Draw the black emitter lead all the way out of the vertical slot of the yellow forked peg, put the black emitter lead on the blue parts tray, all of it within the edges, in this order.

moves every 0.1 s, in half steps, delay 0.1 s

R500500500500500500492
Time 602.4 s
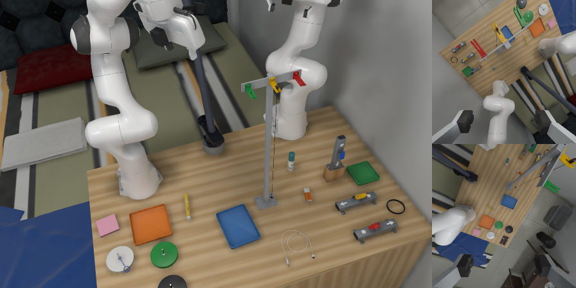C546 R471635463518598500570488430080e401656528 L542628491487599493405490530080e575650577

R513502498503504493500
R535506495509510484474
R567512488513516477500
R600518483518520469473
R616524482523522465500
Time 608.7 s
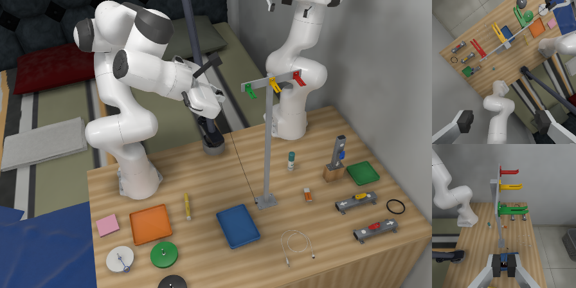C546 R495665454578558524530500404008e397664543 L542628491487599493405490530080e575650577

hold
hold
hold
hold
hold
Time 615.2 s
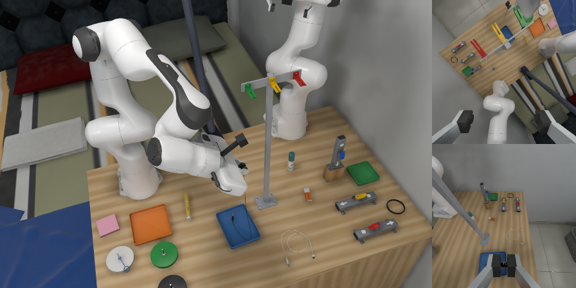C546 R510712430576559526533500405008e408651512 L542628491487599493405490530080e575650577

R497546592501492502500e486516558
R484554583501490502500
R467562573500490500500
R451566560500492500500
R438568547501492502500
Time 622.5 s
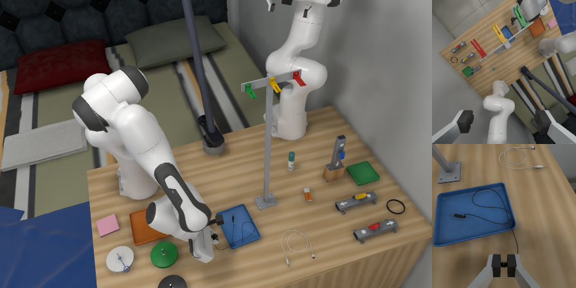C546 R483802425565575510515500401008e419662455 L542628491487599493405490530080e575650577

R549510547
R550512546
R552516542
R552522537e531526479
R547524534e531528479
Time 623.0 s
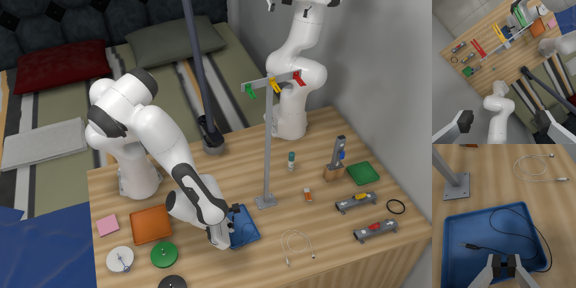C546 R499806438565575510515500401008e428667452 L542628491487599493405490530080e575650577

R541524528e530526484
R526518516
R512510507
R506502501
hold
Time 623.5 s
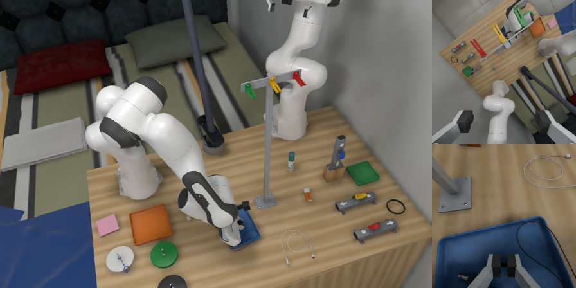C546 R505810443565575510515500401008e433672450 L542628491487599493405490530080e575650577

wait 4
R497500499
hold
hold
hold
R498484504501488494500
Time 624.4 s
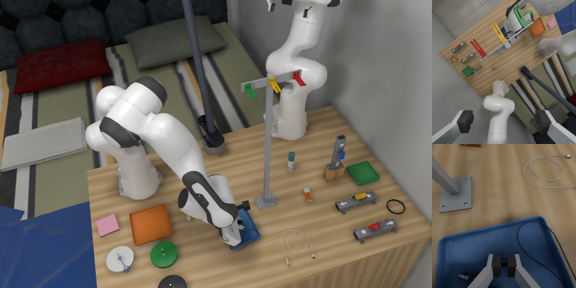C546 R505810443565575510515500401008e433672450 L542628491487599493405490530080e575650577

R494464509502478489500
R488434515503474486500
R481410525503474486500
R471400529504476488500
R463402535505476489500
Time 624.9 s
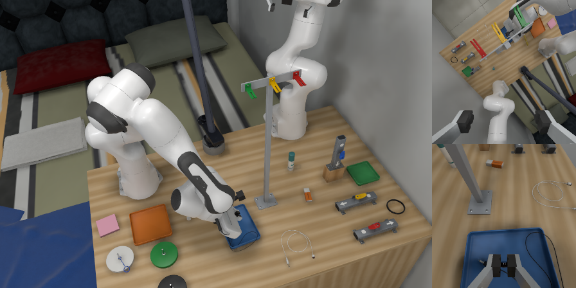C546 R502796446569569523532500405008e424662459 L542628491487599493405489530080e575650577

R458406538506476491500
R453410541504478492500
R448412545504482492500
R445414544504484492500
R449424542504486495500
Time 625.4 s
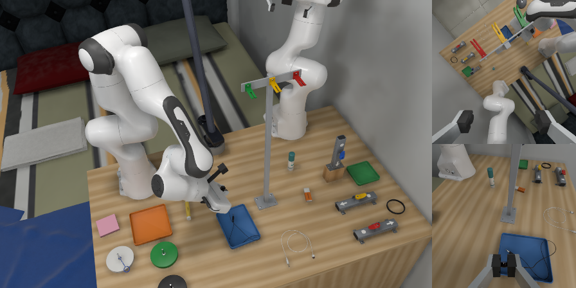C546 R490771457568562539550500413008e414651504 L542628491487599493405489530080e575650577

R455436537505488497500
R471458525503490498500
R485478513502492499500
R494490506
hold
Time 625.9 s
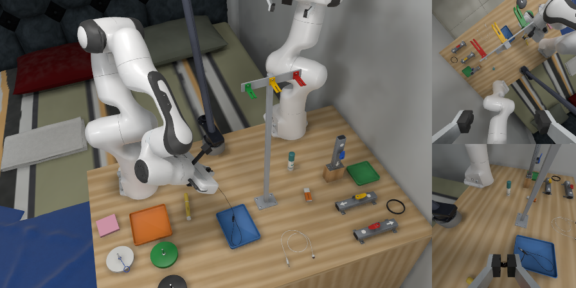C546 R480757465565560546558500418008e405657530 L542628491487599493405490530080e575650577

hold
hold
R500500500
hold
hold
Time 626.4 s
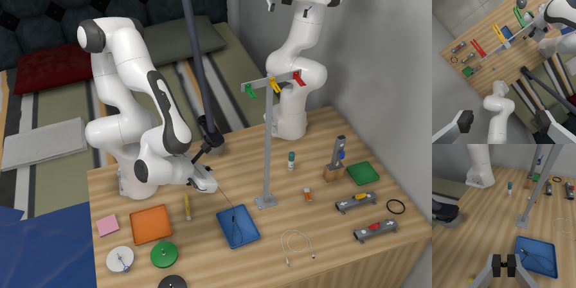C546 R479756465565560547558500419008e405657531 L542628491487599493405490530080e575650577

hold
R514506495500504500500
R531516489498510501500
R556532476498512501500
R577546465497512502500
R580556453498512504500
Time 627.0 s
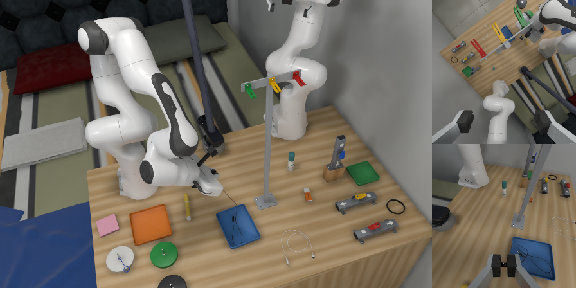C546 R489762461567561543553500415008e411652515 L542628491487599493405490530080e575650577

R573560444497512502500
R559562434497514502500
R543564425498514504500
R511560416498514504500
R476554410497514502500
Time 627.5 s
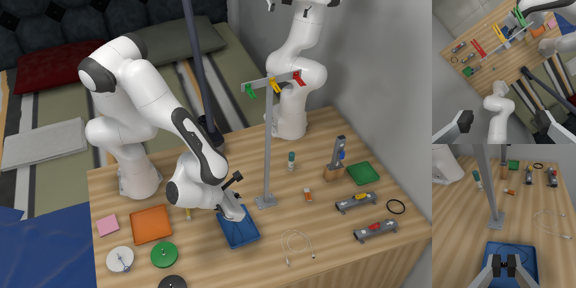C546 R505777446569563535545501411008e418653478 L542628491487599493405490530080e575650577

R450542415497514502500
R442532428498512504500
R455520451498512504500
R475510474499510503500
R489504488499508503500
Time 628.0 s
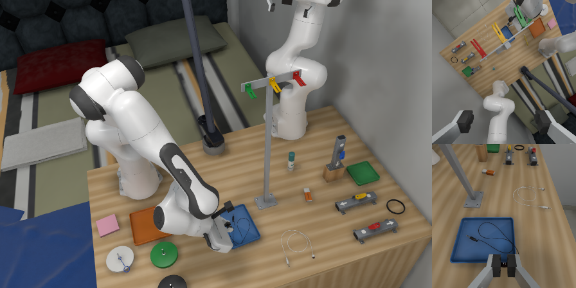C546 R494787426571565526535500406008e416658462 L542628491487599493405490530080e575650577

L500500500
hold
hold
hold
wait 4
R507502517501500497500
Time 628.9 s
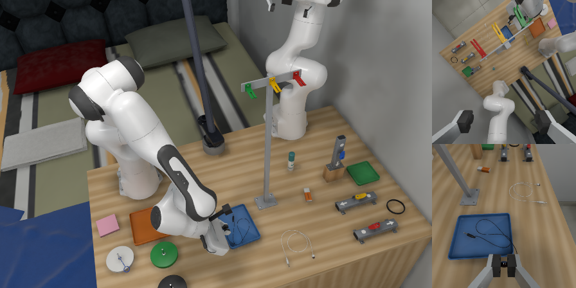C546 R493788424571566524531500405008e416658462 L542628491487599493405490530080e575650577

R512506535501500494500
R514514553501500494500e504504495
R515522562502500496500
R510530565504500495500
R504538563502500496500
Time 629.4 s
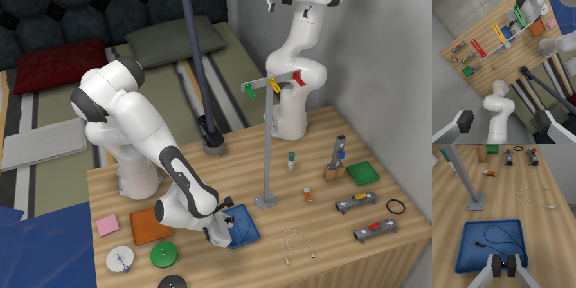C546 R496791435574563524531500405008e417659461 L542628491487599493405490530080e575650577

R498548557499500503500
R492556549498500511500
R489558527495502521500
R490556509492500524500
R494538502493500519500
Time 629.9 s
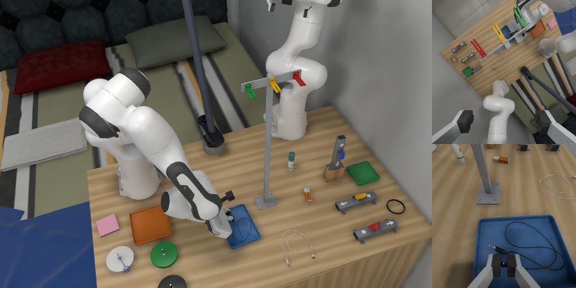C546 R495804449570568522530500405008e423666452 L542628491487599493405490530080e575650577

R494520499498502511500
hold
R500502500499500503500
hold
hold
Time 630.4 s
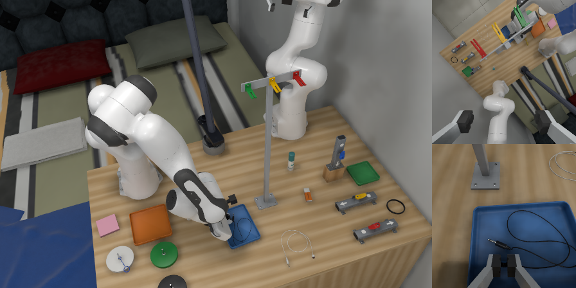C546 R494810449563575520530500405008e426669449 L542628491487599493405490530080e575650577

hold
hold
hold
R500500500500500500511
hold
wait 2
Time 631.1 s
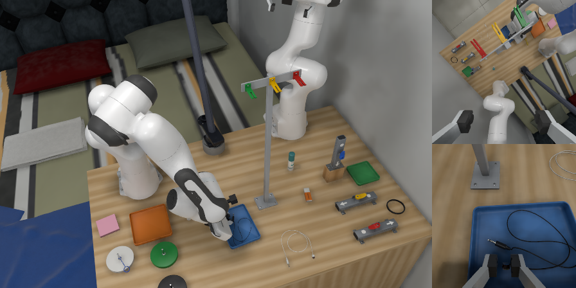C546 R494810449562575520530500405019e427669449 L542628491487599493405490530080e575650577

R500492500
R499478498
R495458496499500498513
R488436496
R472424490500500500537
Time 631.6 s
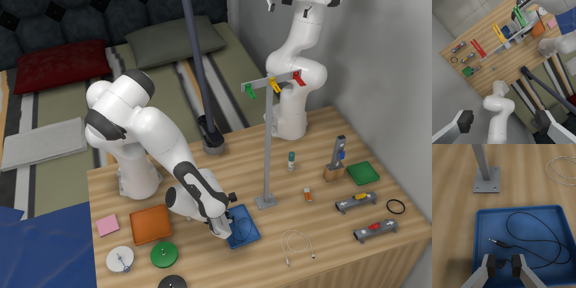C546 R493805449563575520530500405019e424665454 L542628491487599493405490530080e575650577

R451422485
R434430482500500500540
R428440479500498500531
R436456480
R452472486
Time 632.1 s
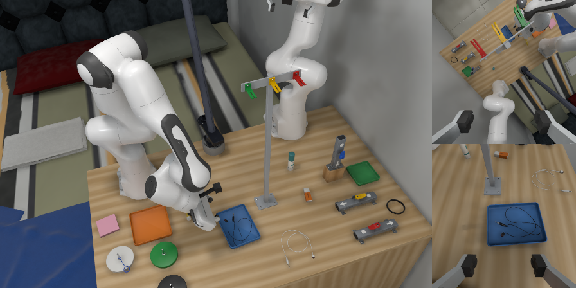C546 R479785444563576520530500405078e417651490 L542628491487599493405489530080e575650577

R472484490
R489494495
hold
hold
hold
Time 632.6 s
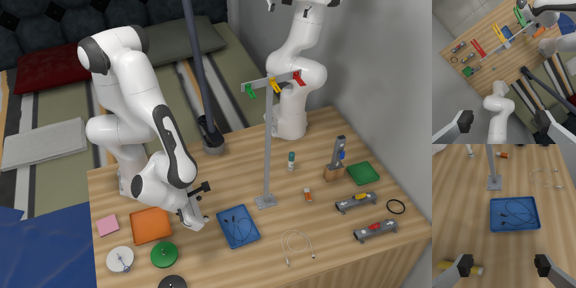C546 R472781442563575520530500405080e415651499 L542628491487599493405490530080e575650577

hold
hold
hold
hold
hold
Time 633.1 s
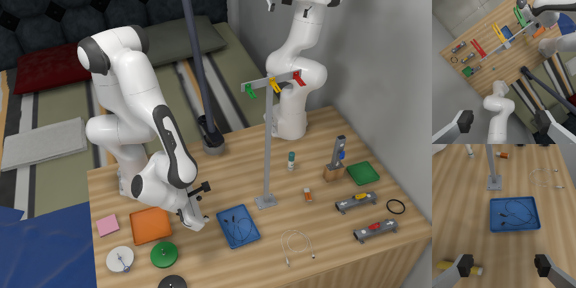C546 R472781442563575520530500405080e415651499 L542628491487599493405490530080e575650577

hold
hold
hold
hold
hold
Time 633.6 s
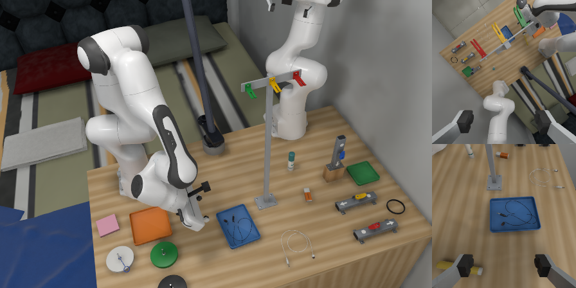C546 R472781442563575520530500405080e415651499 L542628491487599493405490530080e575650577

hold
hold
hold
hold
hold
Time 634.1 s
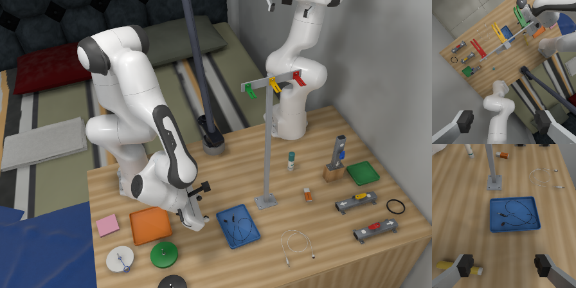C546 R472781442563575520530500405080e415651499 L542628491487599493405490530080e575650577

hold
hold
hold
hold
hold
